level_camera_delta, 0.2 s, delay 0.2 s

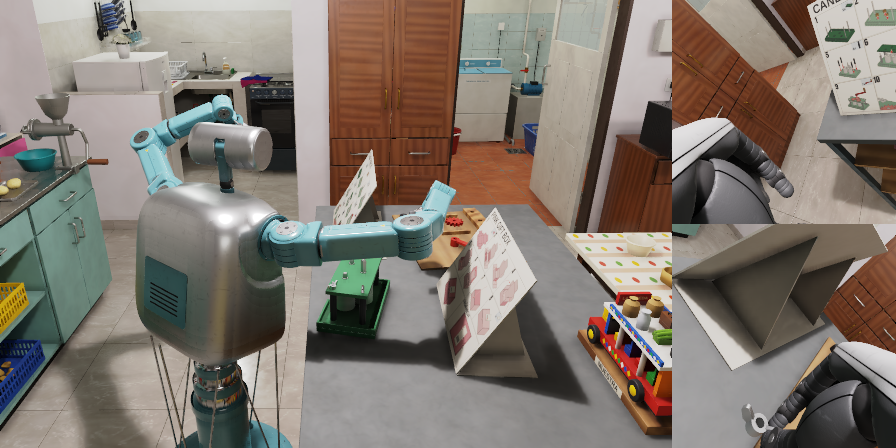R 252 743 1525, -1 100 1, -27 -1 96, 0, tips 15 40 124, 16 55 125, 7 44 63. L -305 572 1874, 0 100 0, -64 0 -77, 15, tips 15 -25 124, 15 -68 125, 6 -44 74. Base. Camera 854, 0 41 91, 100 1 0

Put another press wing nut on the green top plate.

R427449436500463503500t501509497i502491497m500500500 L500500500t500500500i500501500m500500500 B500500500
